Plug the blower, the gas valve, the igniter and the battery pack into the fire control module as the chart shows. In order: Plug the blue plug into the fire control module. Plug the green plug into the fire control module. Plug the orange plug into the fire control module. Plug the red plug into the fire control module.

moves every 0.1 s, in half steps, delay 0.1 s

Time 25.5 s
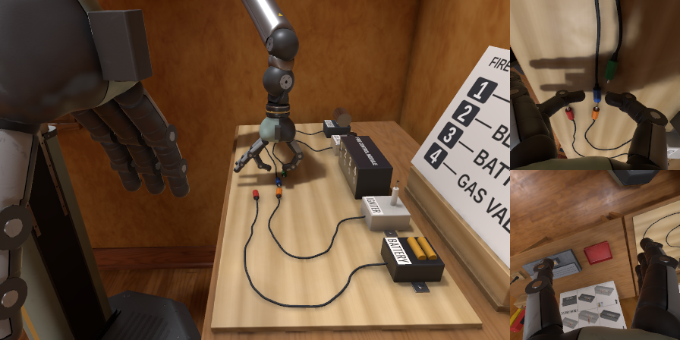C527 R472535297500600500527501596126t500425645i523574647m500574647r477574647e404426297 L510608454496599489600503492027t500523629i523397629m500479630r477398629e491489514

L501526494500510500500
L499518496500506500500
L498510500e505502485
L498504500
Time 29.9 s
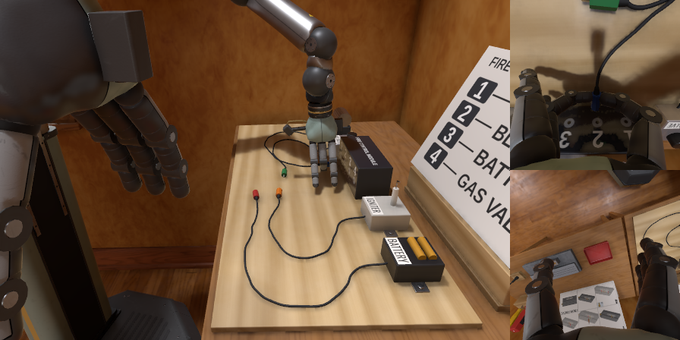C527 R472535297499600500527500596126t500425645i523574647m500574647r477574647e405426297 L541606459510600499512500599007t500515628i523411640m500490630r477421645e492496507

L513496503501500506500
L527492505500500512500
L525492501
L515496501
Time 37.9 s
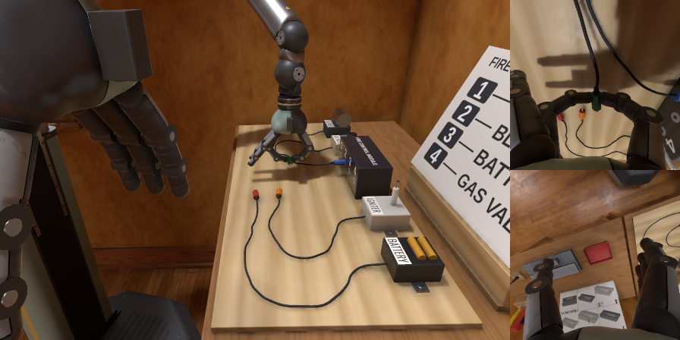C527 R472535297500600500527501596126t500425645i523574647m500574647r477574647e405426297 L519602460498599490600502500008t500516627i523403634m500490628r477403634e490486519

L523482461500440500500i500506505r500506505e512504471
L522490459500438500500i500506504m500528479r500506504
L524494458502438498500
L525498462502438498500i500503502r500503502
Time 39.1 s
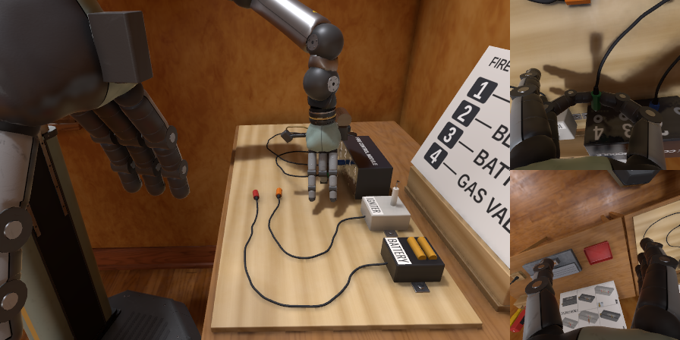C527 R472535297500600500527500596126t500425645i523574647m500574647r477574647e404426297 L541604435509600498516500599007t500515628i523416643m500490629r477416643e495498489

L518512496500490498500
L509504502
L501500504i500502501m500528480r500502501
L498498502500500500500
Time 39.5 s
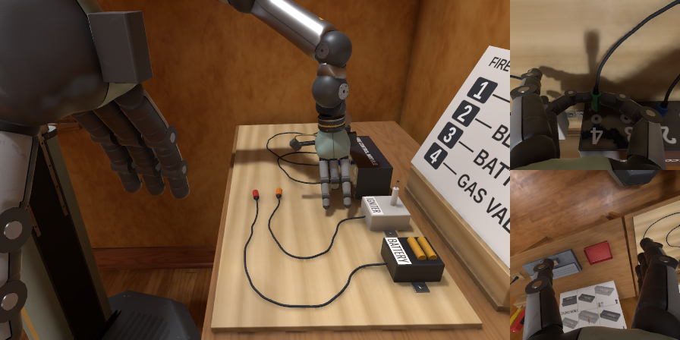C527 R472535297500600500527500596126t500425645i523574647m500574647r477574647e404426297 L544606435510600499512500599007t500515628i523418643m500490629r477418643e494499485

hold
hold
L509498502500504502500
L519496502501506504500
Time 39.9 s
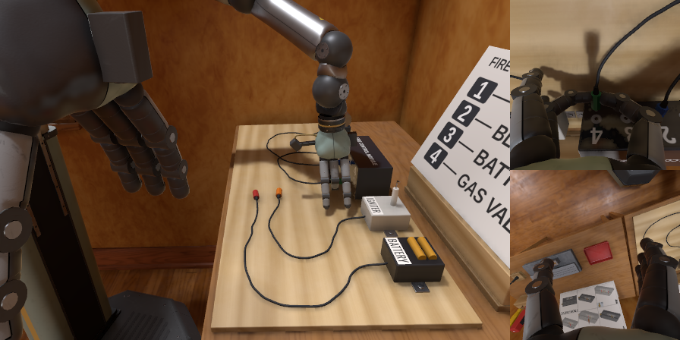C527 R472535297500600500527500596126t500425645i523574647m500574647r477574647e404426297 L544606435509600499513500599007t500515628i523419644m500490629r477419644e494499484

L520494500
L515496501
L511496502
L509496502
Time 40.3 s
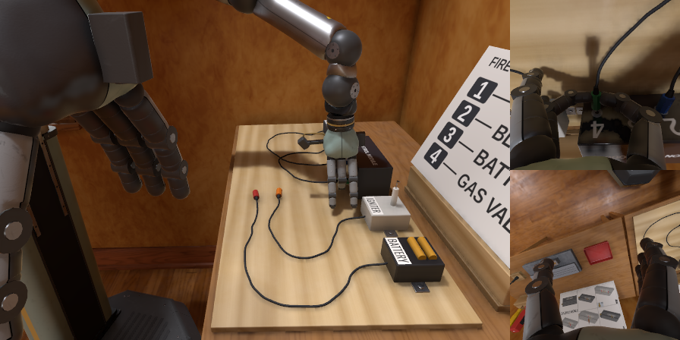C527 R472535297499600500527500596126t500425645i523574647m500574647r477574647e404426297 L548606435507600499514500599007t500515628i523419644m500490629r477419644e495499480

L504498501
hold
hold
L506498499498504500500
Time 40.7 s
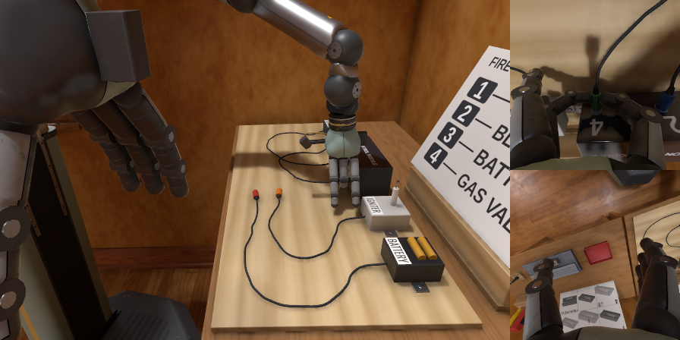C527 R472535297500600500527500596126t500425645i523574647m500574647r477574647e404426297 L549606435508600499514500599007t500515628i523419644m500490629r477419644e494499478

L509496496498506500500
L513494495500506500500
L516494497500506498500
L520494496
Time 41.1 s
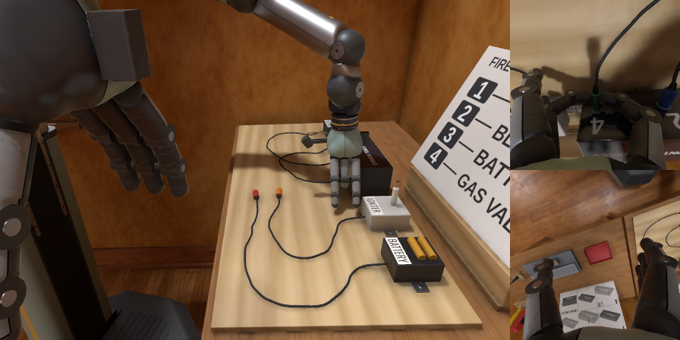C527 R471535297500600500527500596126t500425645i523574647m500574647r477574647e405426297 L550606435507600499518500598007t500515628i523419644m500490629r477419644e494499476

L522494498
hold
Lt500482487i500501500m500529477r500501500
L507498496
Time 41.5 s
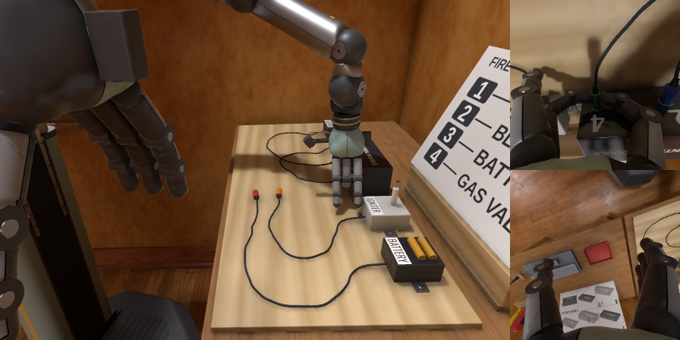C527 R471535297500600500527500596126t500425645i523574647m500574647r477574647e405426297 L551606434507600499519500598007t500515628i523419644m500490629r477419644e494499475

L499500494
L496498493i500503501r500503501
L494498493
L495498495
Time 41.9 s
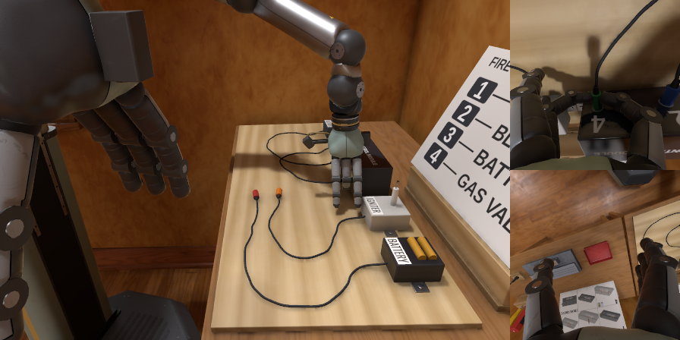C527 R472535297499600500527501596126t500425645i523574647m500574647r477574647e405426297 L551606434508600499518500598007t500516628i523421645m500490629r477421645e494499476

L495498495
hold
hold
hold
L493498495
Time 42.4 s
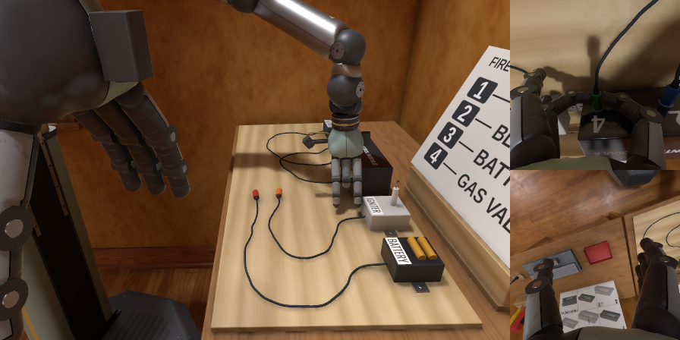C527 R472535297500600500527500596126t500425645i523574647m500574647r477574647e404426297 L551606434508600499518500598007t500516628i523422645m500490629r477422645e495499477

hold
hold
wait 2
L495500497t500489494m500516490
L496500501t500500499m500501500
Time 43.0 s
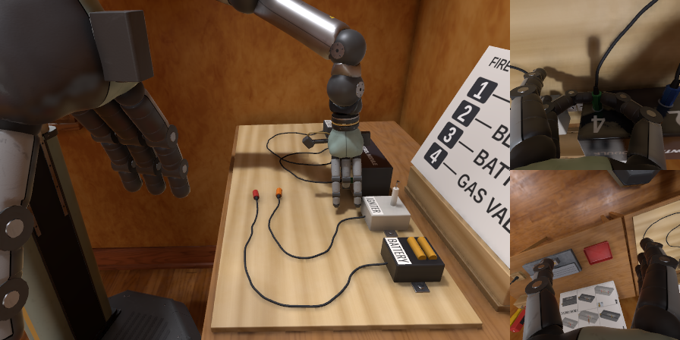C527 R472535297499600500527501596126t500425645i523574647m500574647r477574647e404426297 L551606434508600499518500598008t500516628i523422645m500490629r477422645e494499477

L496498501t500501500
L496498501m500500499
L496492501t500500499m500500499
L492482502t500500499e505484503
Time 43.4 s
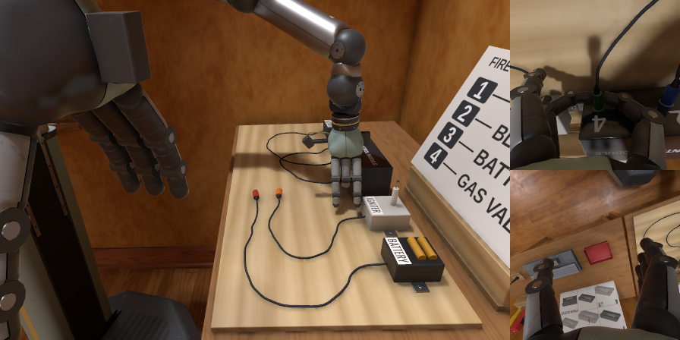C527 R472535297499600500527500596126t500425645i523574647m500574647r477574647e404426297 L550605434508600498519500598012t500519629i523422645m500489630r477422645e495499478

L480466502500498500500t500504499i500498499m500495500r500498499
L465456501500490500500t500508501i500488494m500490501r500488494
L447460501500470500500t500505500i500486492r500486492
L433468499498448500500t500502501i500486492r500486492
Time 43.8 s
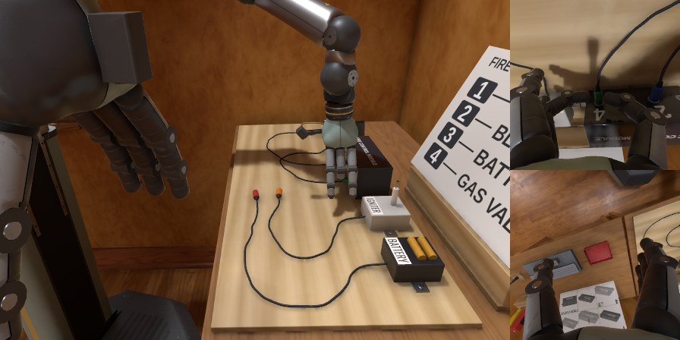C527 R472535297499600500527500596126t500425645i523574647m500574647r477574647e404426297 L543597433508600499508500600024t500523628i523414641m500482630r477414641e496494486

L432480497498438498500i500487491r500487491
L436488497500436498500i500489492r500490492
L440494496500436500500i500491493r500491493e493514507
L442500497498436500500e502498498
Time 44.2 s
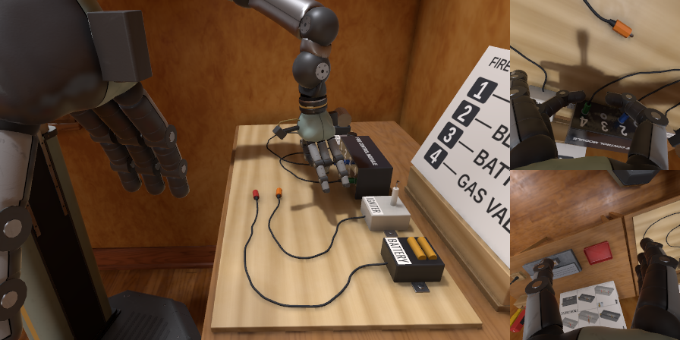C527 R472535297499600500527500596126t500425645i523574647m500574647r477574647e404426297 L531594433509600502467501594026t500523629i523402633m500479630r477402633e495497492

L442504495498434498500e505484497
L442508497500434498500e506486489
L440516498500434498500e504492481
L444528497500436498500e501504477
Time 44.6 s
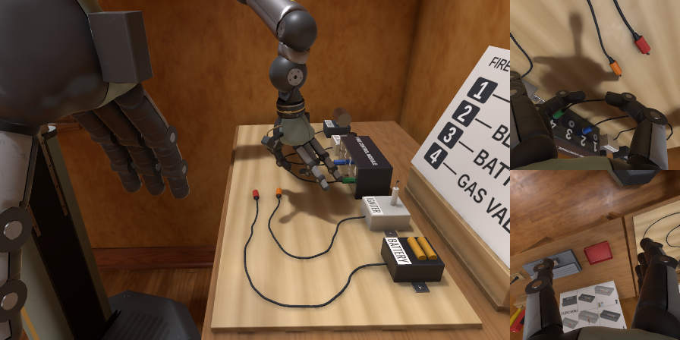C527 R472535297500600500527500596126t500425645i523574647m500574647r477574647e404426297 L517597432508599506422502563026t500523629i523398630m500479630r477397629e495495491

L456538497500444498500
L469544500500458500500
L484534501500476500500
L495522503
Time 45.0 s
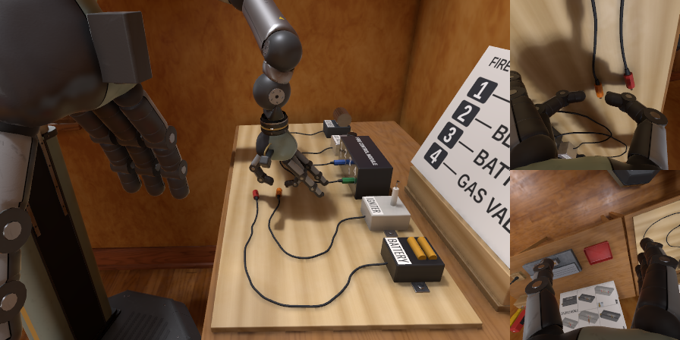C527 R472535297500600500527500596126t500425645i523574647m500574647r477574647e404426297 L510605431506599509407502536026t500523629i523398630m500479630r477398629e494499489

L498510502
hold
hold
hold
L500508508500498500500
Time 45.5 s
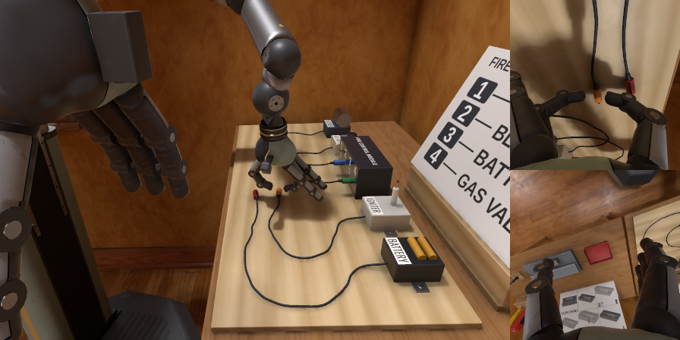C527 R472535297500600500527500596126t500425645i523574647m500574647r477574647e404426297 L510607431506599509406503535026t500523629i523398630m500479630r477398629e494501488

L501520516
L500528518500496500500
L499528515
L500522508498498500500
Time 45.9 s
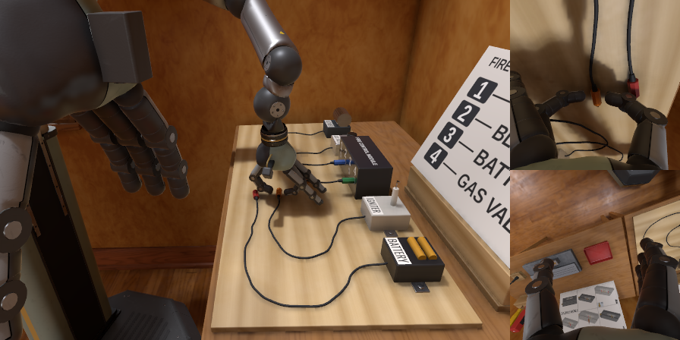C527 R472535297500600500527500596126t500425645i523574647m500574647r477574647e404426297 L510612434506599510405503532026t500523629i523398630m500479630r477398629e493503489

L499512504
L498504502
hold
Lt500500501
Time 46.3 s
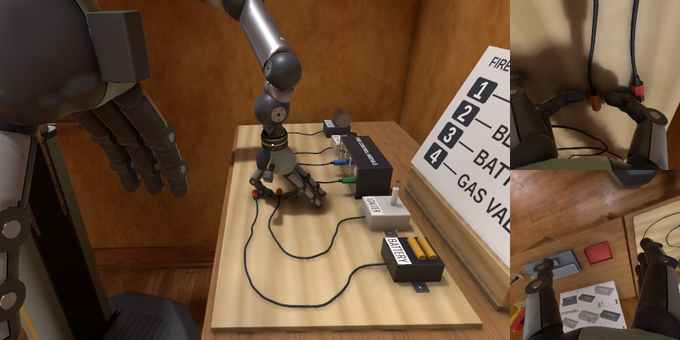C527 R472535297500600500527500596126t500425645i523574647m500574647r477574647e405426297 L510614434506599509405502532026t500523628i523398630m500479630r477398629e492505489

hold
Lt500499501m500501500
L500502502t500496501m500504501
L502500502
Lm500505500
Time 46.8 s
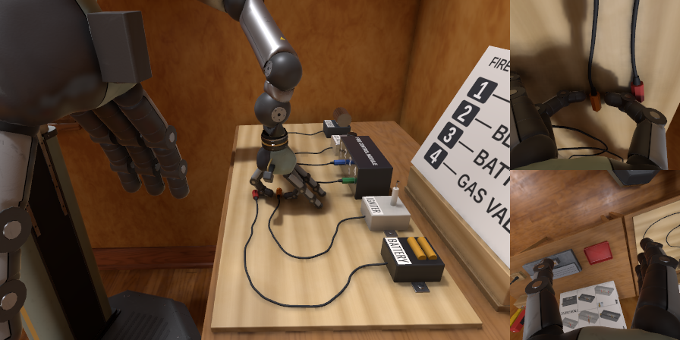C527 R472535297500600500527500596126t500425645i523574647m500574647r477574647e405426297 L510614434506599509405502532021t500520629i523398630m500482631r477398629e492504489

Lt500497500m500505500
Lt500497500m500505500
L498498502m500505500
L498488502t500497500m500505500
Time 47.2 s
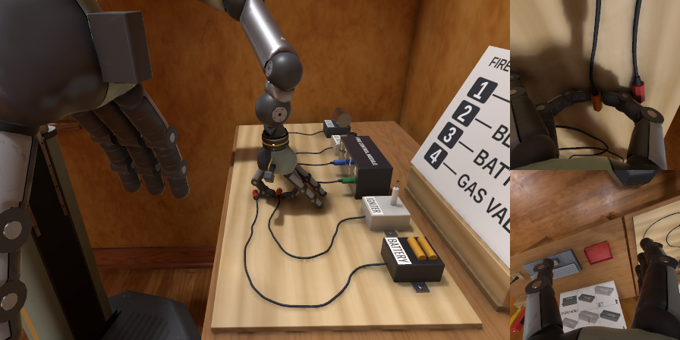C527 R472535297500600500527500596126t500425645i523574647m500574647r477574647e405426297 L511614434506599509405502532014t500518629i523398630m500486631r477398629e492504489

L501474506500504500500t500498499m500505497
L510452520500520498500t500490494i500503503m500517489r500504503e511464522
L520436537500540498500t500483488i500506505m500526479r500506505e513448542
L532444555500556498500t500481486m500528477r500506505e508448558
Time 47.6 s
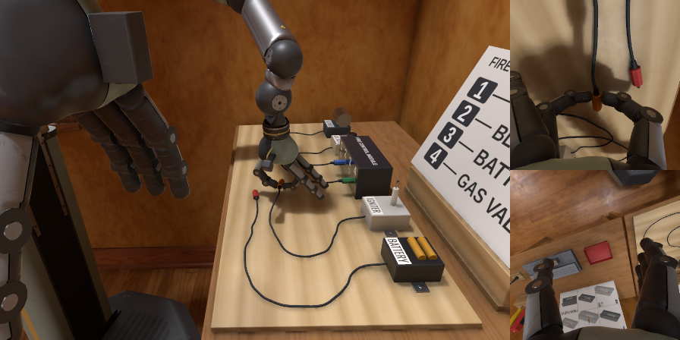C527 R472535297500600500527500596126t500425645i523574647m500574647r477574647e405426297 L513604438508599508411504546008t500516628i523400631m500490629r477401632e494497495

L538462568500564498500t500480487i500506505m500528478r500506505
L541478571500566500500i500506505m500528479r500506505
L541490571500564500500i500506505r500507505
L545498568498566498500i500506504r500507505
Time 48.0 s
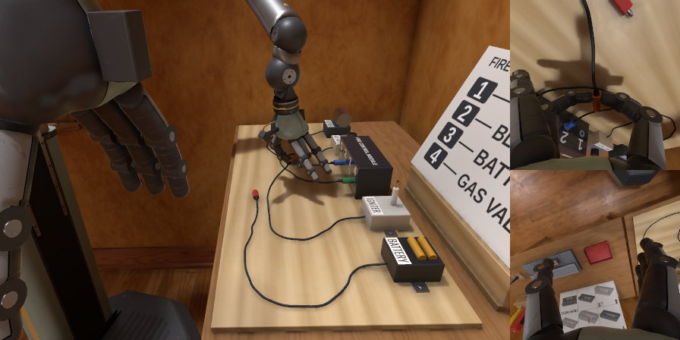C527 R472535297500600500527500596126t500425645i523574647m500574647r477574647e404426297 L522599453511599502444504583007t500515628i523407637m500490629r477407637e492489510

L546502566498566498500e487476546
L550508565498566498500i500502501r500505503e490476533
L556512562498564498500e495486517
L558522554500556500500e498502500
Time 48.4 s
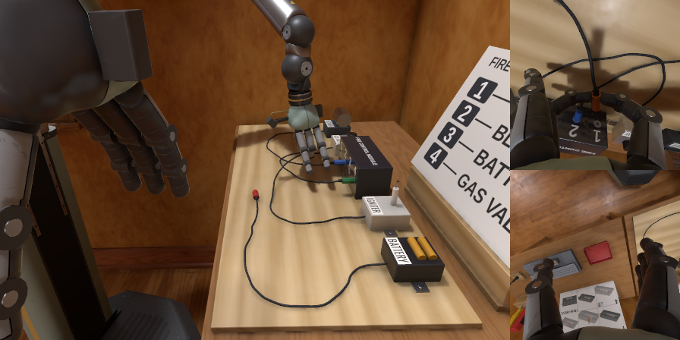C527 R472535297500600500527500596126t500425645i523574647m500574647r477574647e405426297 L534601467511599494490507599007t500515628i523415643m500490629r477414642e490484519

L557526537500544500500m500529478r500502501e506512480
L538522519500524500500
L524514505500510498500r500502501
L508506500
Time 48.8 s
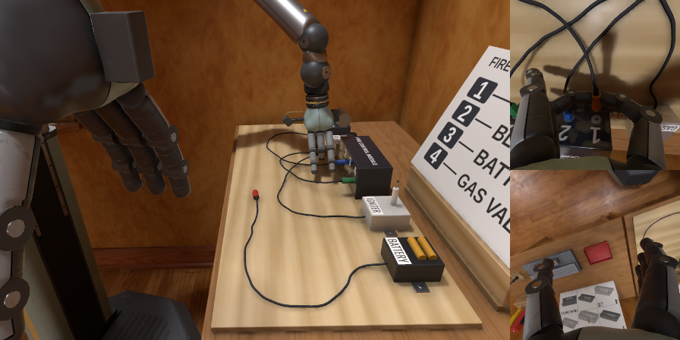C527 R472535297499600500527501596126t500425645i523574647m500574647r477574647e404426297 L543606472510599492512507599007t500515628i523416643m500490629r477416642e491487515

Lr500502501
hold
hold
L510496500500502500500r500502501
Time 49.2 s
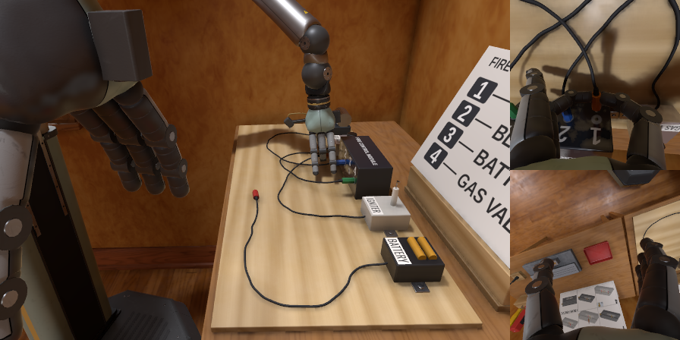C527 R472535297500600500527501596126t500425645i523574647m500574647r477574647e404426297 L543606472510599492512507599007t500515628i523416643m500490629r477417643e491487515

L521496502500506500500
L521496502
L514498499
L510498500
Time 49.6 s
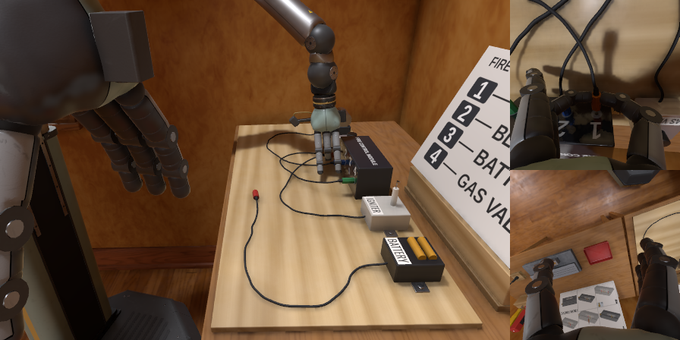C527 R472535297499600500527500596126t500425645i523574647m500574647r477574647e404426297 L548606472510599491514507599007t500515628i523416643m500490629r477419644e492487512

L508498500
L511496496
L515494493500502498500
L519494494
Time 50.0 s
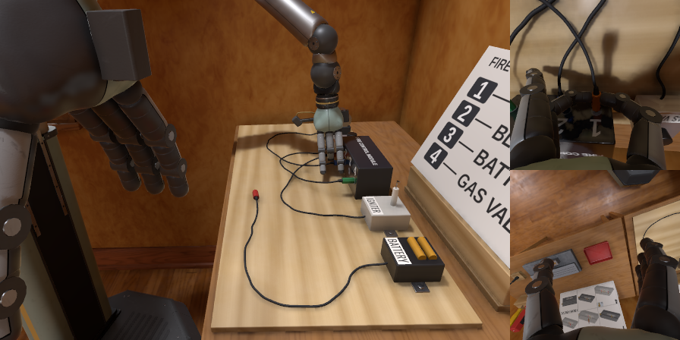C527 R472535297500600500527500596126t500425645i523574647m500574647r477574647e405426297 L549606472510599492515507599007t500515628i523416643m500490629r477419644e492488511

L524492495
L527492494
L529490494
L525490495
